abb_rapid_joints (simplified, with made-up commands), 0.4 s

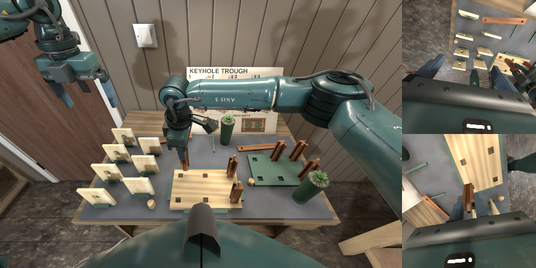R joints 89 5 -95 86 -91 86 -2, 427 55 159, 0 -1 -100, -99 12 0, 24. L joints 106 54 -91 93 -80 102 -140, 475 295 310, -1 0 -100, 0 -100 0, 110. Torso joints 445. Base. Head 0 45. Camera 111 0 556, 71 0 -71, 0 -100 0
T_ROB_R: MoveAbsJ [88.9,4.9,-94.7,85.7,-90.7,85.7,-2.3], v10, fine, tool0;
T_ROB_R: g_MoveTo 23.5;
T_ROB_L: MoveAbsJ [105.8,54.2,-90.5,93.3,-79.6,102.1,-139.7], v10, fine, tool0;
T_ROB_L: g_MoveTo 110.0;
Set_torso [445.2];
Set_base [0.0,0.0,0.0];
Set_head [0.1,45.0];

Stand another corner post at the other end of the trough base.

T_ROB_R: MoveAbsJ [86.7,1.2,-96.3,83.2,-92.9,83.4,-7.4], v100, fine, tool0;
T_ROB_R: g_MoveTo 0.0;
T_ROB_L: MoveAbsJ [105.8,54.2,-90.5,93.3,-79.6,102.0,-139.8], v10, fine, tool0;
Set_base [-0.2,0.2,0.0];
